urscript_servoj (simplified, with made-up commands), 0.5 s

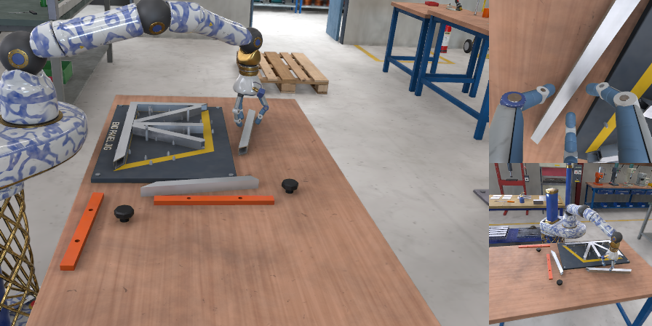R joints 47 68 37 51 -36 69 -137, 597 -332 54, 2 0 -100, -49 87 -1, 56, tips 0 -36 147, 31 17 147, -31 18 147. Torso joints 576. Base. Camera -686 -1162 604, 76 49 -42, 56 -82 6
servoj([0.8162, 1.1798, 0.6422, 0.8966, -0.6246, 1.2007, -2.3832])
rq_move(155)
set_thumb([0.000, -0.036, 0.147])
set_index([0.031, 0.017, 0.147])
set_middle([-0.031, 0.018, 0.147])
set_torso([0.576])
set_base([0.000, 0.000, 0.0000])

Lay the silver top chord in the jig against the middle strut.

servoj([0.8087, 1.2181, 0.6229, 0.9029, -0.6368, 1.1574, -2.3753])
set_index([0.032, 0.018, 0.147])
set_base([0.000, 0.000, -0.0001])
